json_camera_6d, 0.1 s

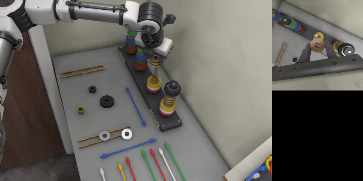R 70 -116 820, 15 34 93, 86 41 -29, 41. Base. Camera 1555, 8 -67 -74
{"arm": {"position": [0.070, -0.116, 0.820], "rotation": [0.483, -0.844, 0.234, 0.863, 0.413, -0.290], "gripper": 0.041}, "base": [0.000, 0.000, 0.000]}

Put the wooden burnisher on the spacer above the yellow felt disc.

{"arm": {"position": [0.077, -0.124, 0.830], "rotation": [0.479, -0.846, 0.235, 0.865, 0.410, -0.287], "gripper": 0.031}, "base": [0.000, 0.000, 0.000]}
